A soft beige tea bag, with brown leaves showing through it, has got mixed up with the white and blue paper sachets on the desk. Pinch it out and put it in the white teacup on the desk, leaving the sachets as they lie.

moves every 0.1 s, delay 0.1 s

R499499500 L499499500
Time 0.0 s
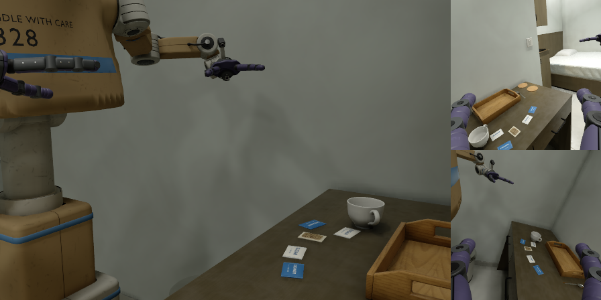C510 R440502413569512571571471436126t500426646i500574647e338495344 L507498545522507403403511479126t500575646i500426647e437481593

Le497495501
Le493488502
Le491483503
Le491482502
Le492483502
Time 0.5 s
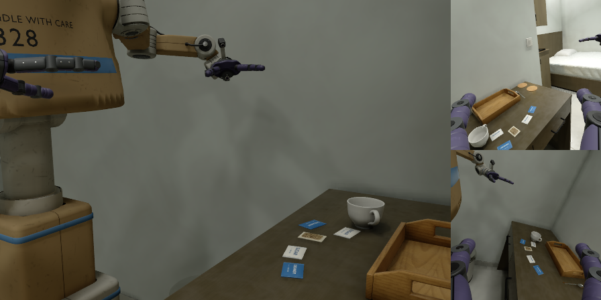C510 R440502413569512571571471436126t500426646i500574647e339495344 L507498545522507403403511479126t500575646i500426647e434474594

Le494483502
R499499499 Le496484501
Le498485501
Le500486501
L499498499e501486502
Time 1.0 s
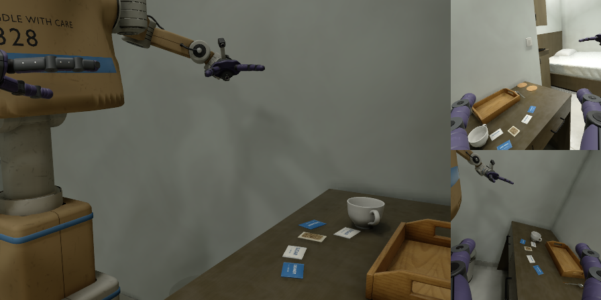C510 R440503413569512571571471436126t500426646i500574647e338495344 L507498545522507403403510479126t500575646i500426647e433465595

Re501500500 Le504487500
Le507488501
Le509489500
L501502497500499500500t500491500i500510500e511491500
L505511490502496502500t500488500i500512500e510492499
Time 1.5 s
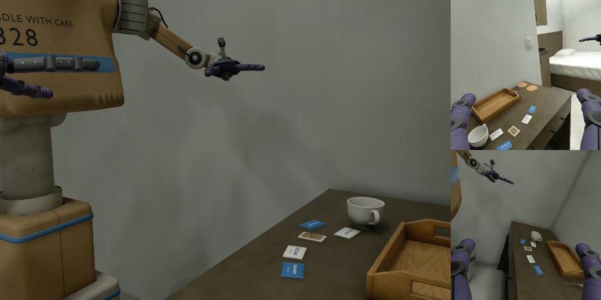C510 R440502413569512571571471436126t500426646i500574647e338495344 L508499544523508403403510478121t500570647i500432647e437459595

L510521481504492504500t500489500i500511500e512491499
L514530474507489506500t500492500i500511500e514491499
L516536470508488507500t500493500i500511500
L517539468509487508500i500511500
L518541467510486509500t500494500i500511500
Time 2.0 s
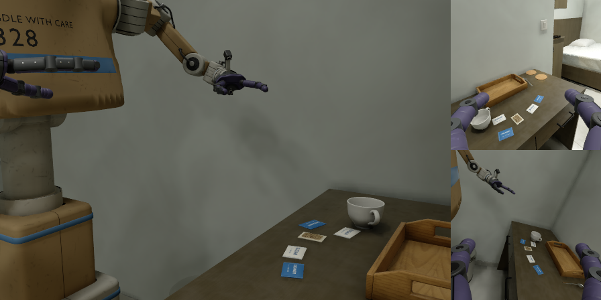C510 R440502412569512571571471436126t500426646i500574647e338495344 L517518529540523411408502460091t500557646i500448647e446457595

L518541467510486509500t500494500i500511500
L518539467510486508500t500493500i500511500
L518540467510486508500t500492500i500504500
L518540467510486508500t500492500i500504500e548515486
L518539467510486508500t500492500e558514478
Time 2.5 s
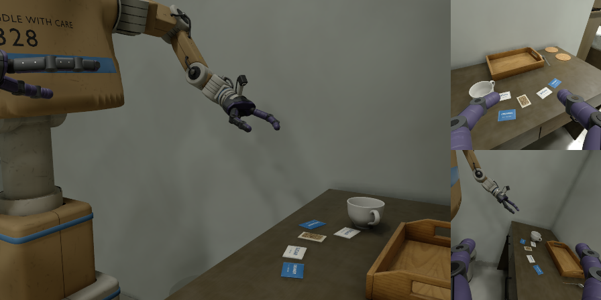C510 R440502412569512571571471436126t500426646i500574647e338495344 L526537514553541426419497441071t500546646i500458647e465464591

L518540467510486509500t500502500i500504500e560517470
L519540466510486509500t500493499i500518497e554523464
L519539466509486508500t500498499i500503499e544529463
L518539466509486508500t500486498i500514497
L515536469509488507500t500499500i500491501e528531464
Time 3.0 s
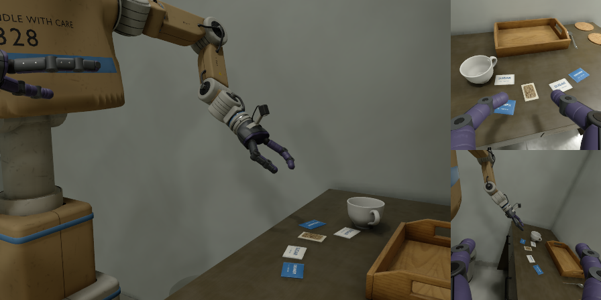C510 R441503412569512571571471436126t500426646i500574647e338495344 L538562496561561450438497421048t500536645i500471645e491477573

L512523477507492504500e510529479
L507516485505494504500e496529492
L506512490503494503500e492529494
L507512490503495503500e494528491
L507513488504495503500e495528487
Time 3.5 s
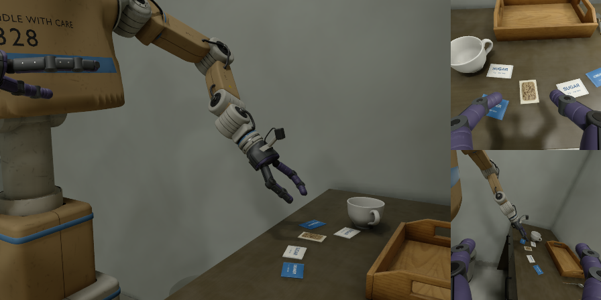C510 R440503412569512571571471436126t500426646i500574647e338495344 L542570489561568460446499416061t500539646i500461646e491492566

L506511490503495502500e496523487
L503505494e498512492
Le500503497
L499498501500500500500
hold
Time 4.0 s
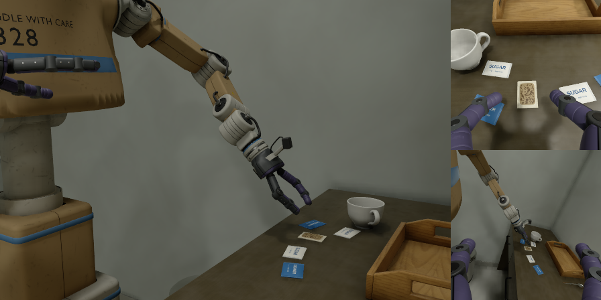C510 R440503412569512571571471436126t500426646i500574647e338495344 L544574487561571465450500413061t500539646i500461646e490498563

hold
hold
hold
L499497500
hold
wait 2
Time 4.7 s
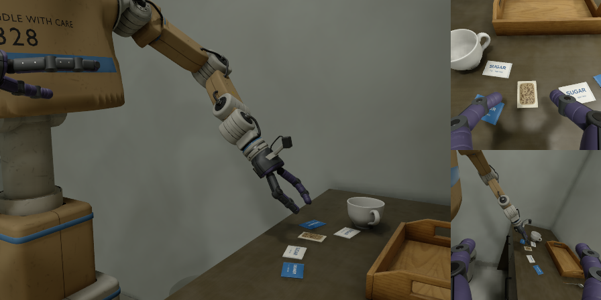C510 R440503412569512571571471436126t500426646i500574647e338495344 L544573487561571465450500413061t500539646i500461646e490497563

L502507498t500495500i500505500e498509495
L506516496e495518491
L508523494t500495500i500505500e493523487
L508524494t500495500i500505500e492523485
L507521495500500500500t500495500i500505500e492520485
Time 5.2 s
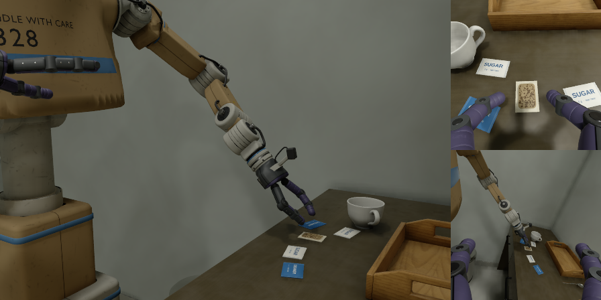C510 R441503412569512571571471436126t500426646i500574647e338495344 L547582484561571465450500413051t500533646i500466647e488506558

L505518497t500499500i500502500e492518487
L502514498t500493499i500511498e493514491
L501510499t500499500i500501500e495510493
L500505500t500493499i500510498e497506495
Lt500502501i500497501e499502498
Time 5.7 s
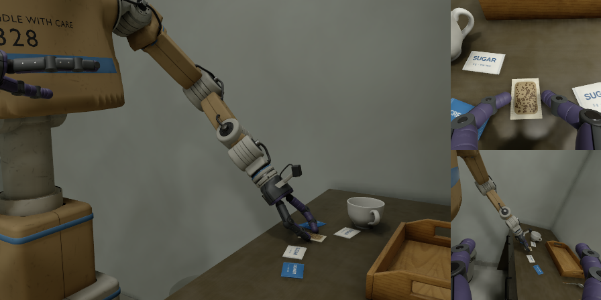C510 R440502412569512571571471436126t500426646i500574647e338495344 L549589483561571465450500413038t500528645i500474646e485512554

hold
Lt500504501
Lt500496501i500504501
Lt500496500
Lt500495500
Lt500494500i500506500
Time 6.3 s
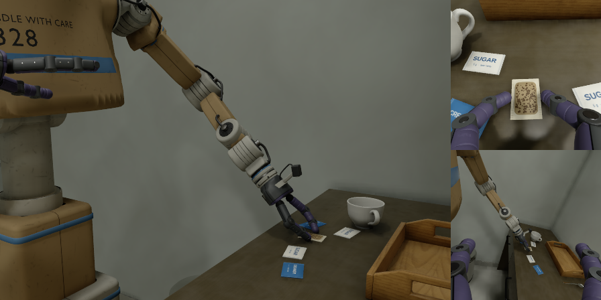C510 R440503412569512571571471436126t500426646i500574647e338495344 L549589483561571465450500413034t500526646i500475647e485512554

L499501500t500495500i500506500
Lt500495500i500506500
Lt500494500i500506500
Lt500494500i500506500
Lt500494499i500507499
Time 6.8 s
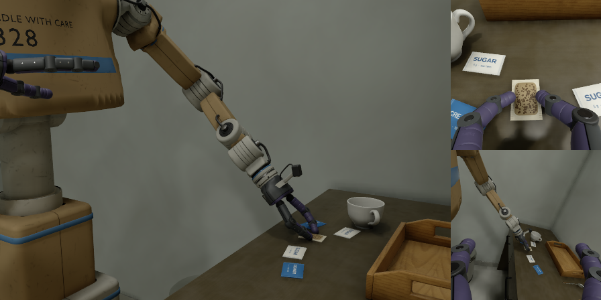C510 R440503412569512571571471436126t500426646i500574647e338495344 L549589483561570465450500413022t500519647i500480647e485512554

Lt500493499i500507499
Li500507499
Lt500494500
Lt500494500i500506500
Li500506499
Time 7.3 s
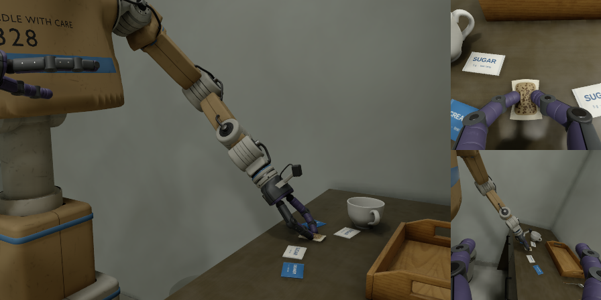C510 R440503412569512571571471436126t500426646i500574647e338495344 L549589483561570464450500413011t500513647i500486647e485512554

Lt500493499i500507499
Lt500492499i500508499
Lt500492499
Lt500495498i500505498
Lt500484492i500522489
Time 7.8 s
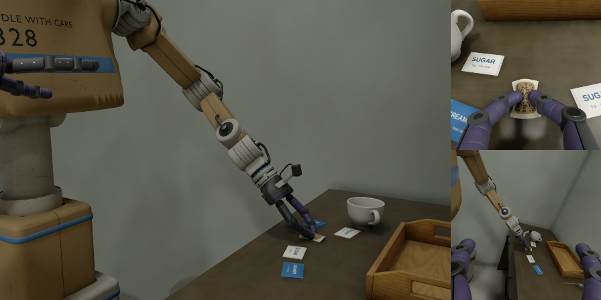C510 R440503412569512571571471436126t500426646i500574647e338495344 L549589483561570464450499413006t500510648i500488648e485512554

Lt500474485i500536478
L499500502t500468480i500544469
L500490503i500542470e499498504
L502478503e498496509
L503467503t500473483i500538474e498494512
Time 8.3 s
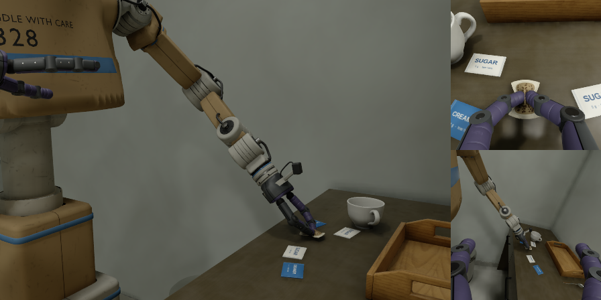C510 R441503412569512571571471436126t500426646i500574647e338495344 L550584484561571465450500413000t500507646i500492646e484511556

L504464502t500478488i500531481e498494511
L503475502t500484492i500523488e499496506
Lt500481490i500527485e500499501
L500497500t500482491i500526486
Lt500485493i500522489
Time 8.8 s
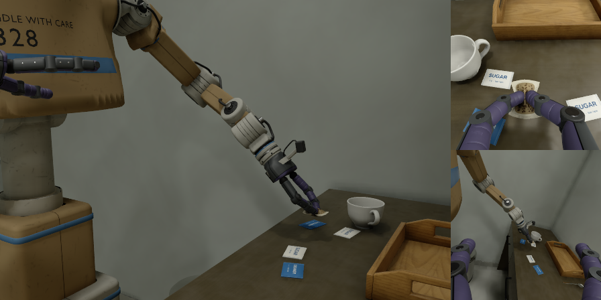C510 R440503412569512571571471436126t500426646i500574647e338495344 L551576484561571465450500413000t500507646i500491647e483509559

hold
L507489503501500502500e502499498
L518476508502499503500e505498496
L530472513503497505500t500484492e509500489
L540475518504496507500t500482491i500526486e515502477
L547484521504495509500t500479488i500530482e520502466
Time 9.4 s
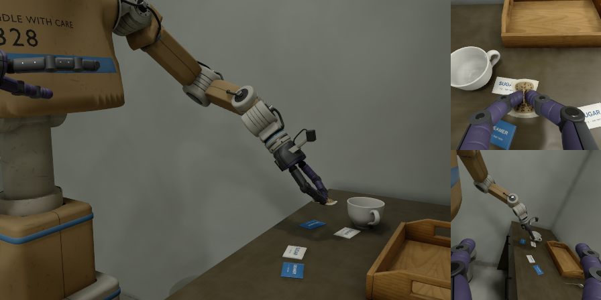C510 R440503412569512571571471436126t500426646i500574647e338495344 L561567488558575469452500412000t500508647i500491647e487509555

L546495520504496510500t500476486i500534479e524497461
L542500518504496509500t500479488i500530482
L535502515504496507500t500477487i500534479
L528501513504497505500t500474484i500537475
L522500511503498504500t500472482i500540471
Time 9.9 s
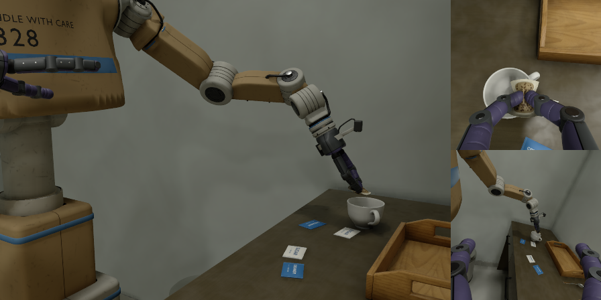C510 R441503412569512571571471436126t500426646i500574647e338495344 L584567498547585478459499409000t500507646i500492647e500503538

L513499507t500471481i500541470
hold
Lt500472483i500540472
L499498501501499499500t500478487i500533479
L499498500t500484492i500525487
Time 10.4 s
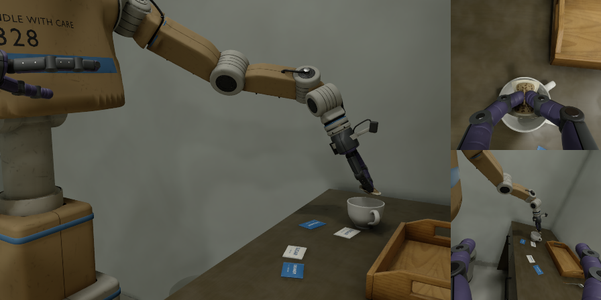C510 R440503412569512571571471436126t500426646i500574647e338495344 L587567500546587480460500408000t500506646i500492647e503499534

Lt500486493i500522489
hold
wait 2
L498498501
hold
hold
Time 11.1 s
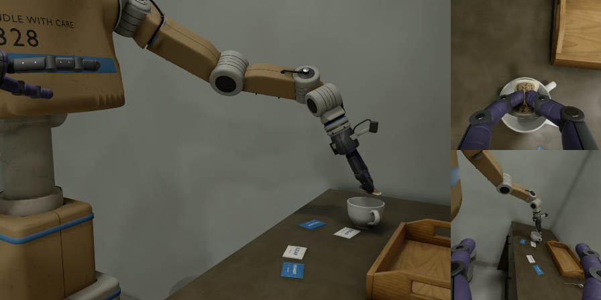C510 R441503412569512571571471436126t500426646i500574647e338495344 L587567500546586480460500408000t500507646i500491647e503500534

L498498500
hold
L498499500
L498507501
L497516501
L497521501
L498521500500500500500
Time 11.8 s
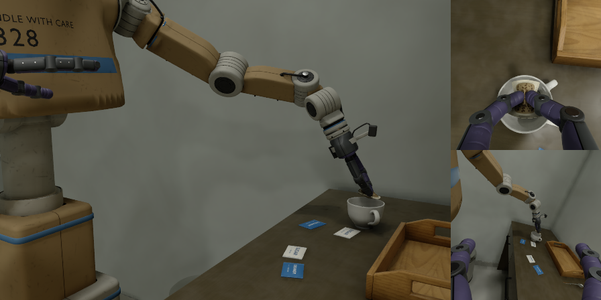C510 R440503412569512571571471436126t500426646i500574647e338495344 L587573500546587480460500408000t500507646i500491647e502501532

L499517500t500483492i500525487
L498513500
Lt500485492i500522488
L499500500
hold
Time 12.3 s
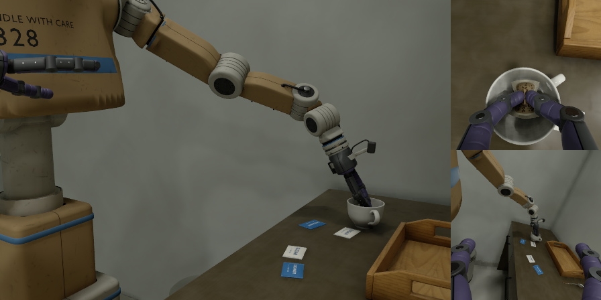C510 R440503412569512571571471436126t500426646i500574647e338495344 L587579500546587480460500408000t500507646i500491647e503501528

hold
L498498501
Lt500487494i500520490
Lt500495497i500510495
L498498500t500505499i500499498
Lt500507500i500495499
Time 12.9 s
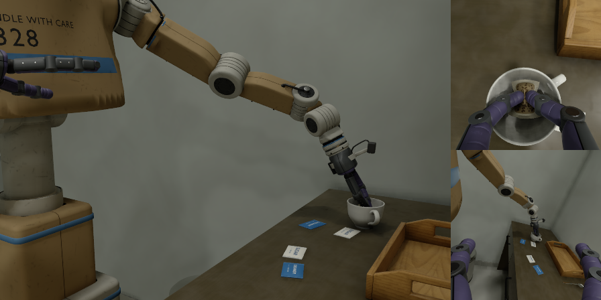C510 R440503412569512571571471436126t500426646i500574647e338495344 L587579500546587480460500408003t500510646i500490647e503501528

Lt500506499i500495499
Lt500504500
Lt500501500
hold
L498491501
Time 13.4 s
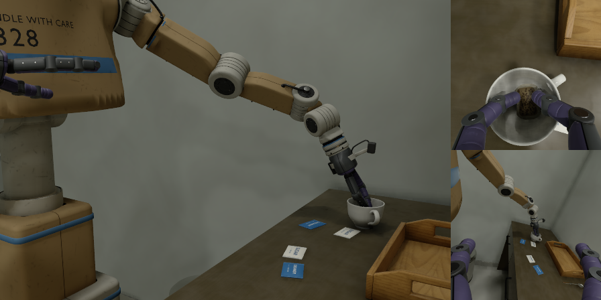C510 R440503412569512571571471436126t500426646i500574647e338495344 L587579500546587480460500408013t500515646i500485646e503501528

L497478501499500499500
L495470502498500495500i500501500
L492470504496500491500
L491476504496500491500
L494488502
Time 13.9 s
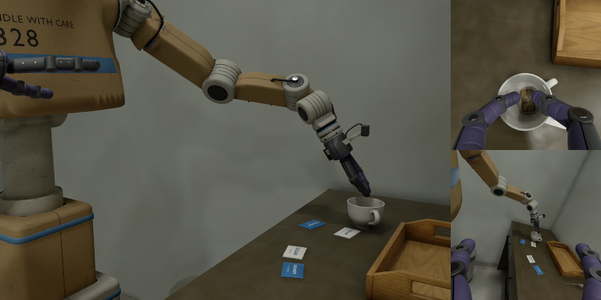C510 R440502413569512571571471436126t500426646i500574647e338495344 L585567501554581477460500408013t500515646i500486646e496506542

L498496500
hold
hold
L489489504499500498500t500512500i500487501e493500515
L480480508498500496500t500524500i500475501
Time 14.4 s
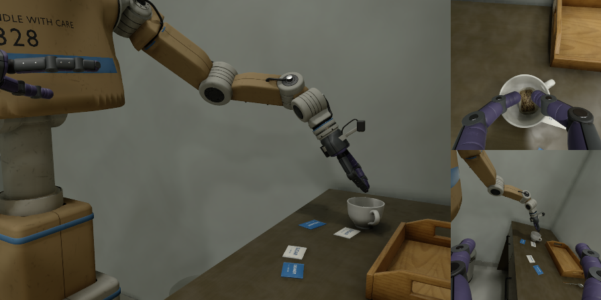C510 R441503412569512571571471436126t500426646i500574647e338495344 L583565501556580476461500408016t500517646i500484646e494506546

L475474511497500495500t500534500i500465500e479506530
L474473511497500495500t500528500i500471500e476511524
L477475510498500495500i500482499e478511517
L480478509498500496500e480510512
L484482507498500497500e484510506
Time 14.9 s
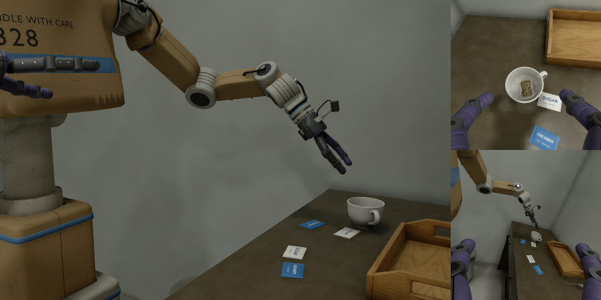C510 R440503412569512571571471436126t500426646i500574647e338495344 L571552506562573473461500408088t500553646i500448647e483511558

L487486506499500497500e487510501
L492491504e493507499
hold
hold
hold
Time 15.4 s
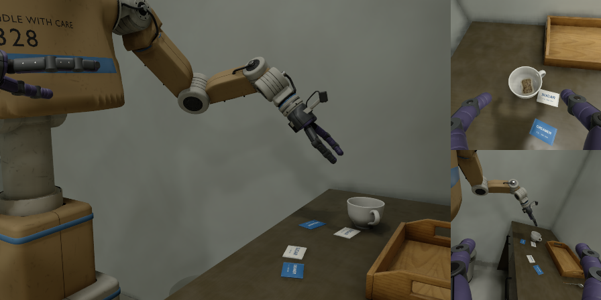C510 R441503412569512571571471436126t500426646i500574647e338495344 L568549508564571472461500408090t500554646i500447647e479514559

hold
hold
hold
hold
hold
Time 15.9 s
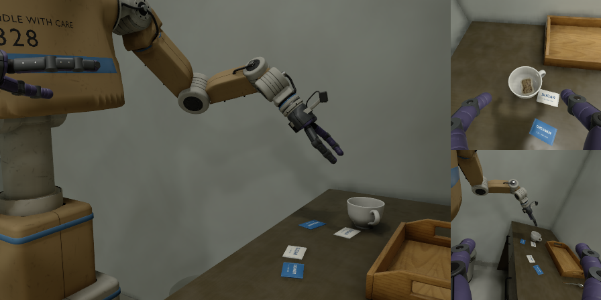C510 R440503412569512571571471436126t500426646i500574647e338495344 L568549508564572472461500408090t500554646i500447647e479514558

hold
hold
hold
hold
hold
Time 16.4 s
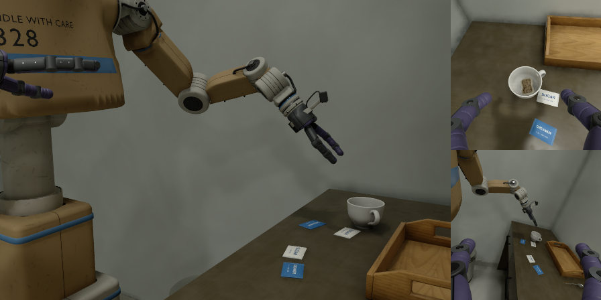C510 R440503412569512571571471436126t500426646i500574647e338495344 L568549508564572472461500408090t500554646i500447647e479514558

done
